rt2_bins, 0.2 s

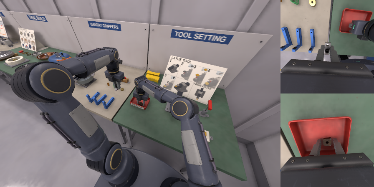R 480 227 19, 0 0 -100, 1 -100 0, 38. L 415 376 194, -1 0 -100, 0 -100 0, 17. Base. Camera 46 36 627, 63 29 -72, 41 -91 0

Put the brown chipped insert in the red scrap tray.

0 128 128 144 128 128 128 166 128 128 128 128 128 128 255 128 128 128
